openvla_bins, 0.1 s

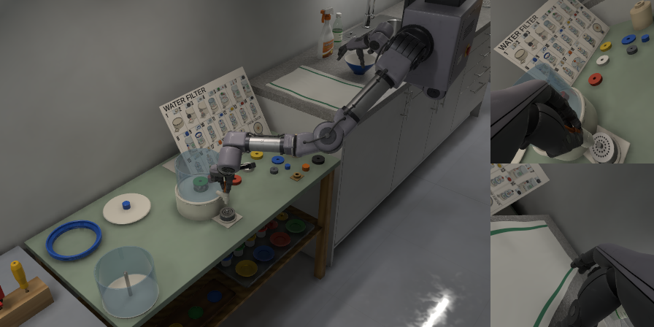R 488 -470 2284, 1 60 80, -85 -41 32, 96, tips 15 -12 123, 26 105 124, 5 106 125, -16 106 122, -40 102 103. L -67 88 1801, 1 81 58, 31 55 -77, 8, tips 15 -35 125, 21 -56 125, 5 -60 126, -12 -43 56, -28 -40 51. Base. Camera 1245, -3 -82 -57

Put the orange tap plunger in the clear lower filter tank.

128 128 128 128 128 128 255 128 128 128 128 128 128 128 128 128 128 128 128 128 128 128 128 127 127 128 128 128 39 128 130 128 128 125 128 128 125 128 128 128 129 128 128 128 128 128 128
